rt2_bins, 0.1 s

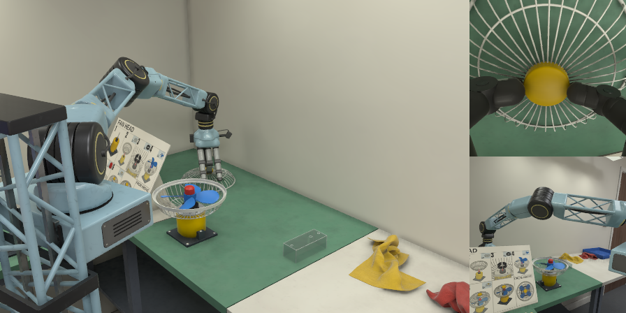R 917 299 54, 0 0 -100, -71 -71 -1, 39, tips 0 -34 157, 30 121 161, 0 29 160, -30 124 158. Base. Camera -569 -858 807, 77 53 -35, 56 -83 -2

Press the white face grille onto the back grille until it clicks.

0 128 128 128 128 128 129 194 128 130 128 128 128 128 128 128 128 128 128 128 128 128 128
